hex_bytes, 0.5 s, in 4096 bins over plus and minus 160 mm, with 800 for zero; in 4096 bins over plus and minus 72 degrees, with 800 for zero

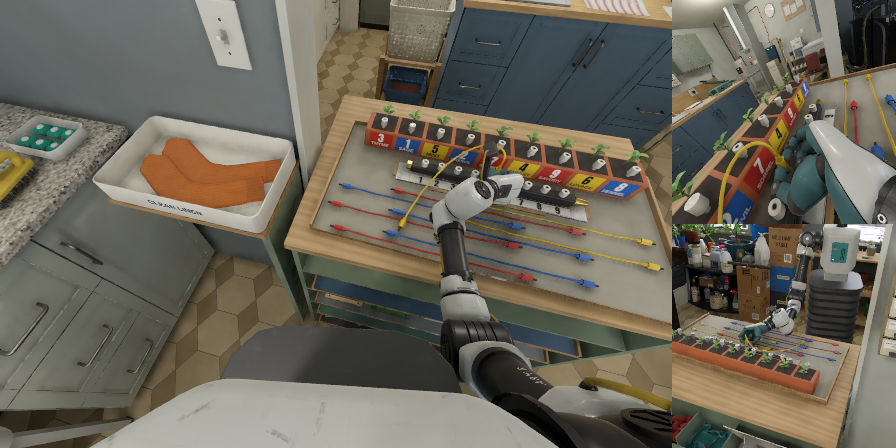R 426 566 518, 20 50 84, 98 -3 -21, 3, tips 19 33 108, 19 56 109, 7 45 62, -10 43 56, -22 41 51. Base. Head 3 57. Camera 632, 0 85 53, 100 0 0

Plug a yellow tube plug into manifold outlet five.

8A18017C0800834802DED8016D289C7CB95388F8007F383F8097DB8377FB800824800800800800800
